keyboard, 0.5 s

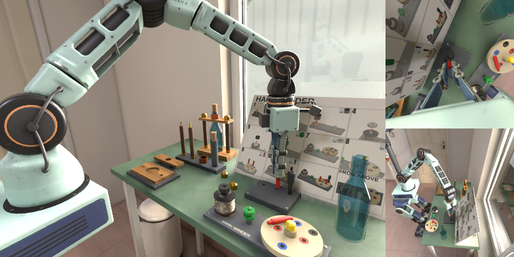R 219 287 539, 1 100 1, -5 1 -100, 11. Base. Camera 1157, -2 27 96, 100 8 0

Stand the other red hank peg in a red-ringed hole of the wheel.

> a15 r21 s109 q11 x3
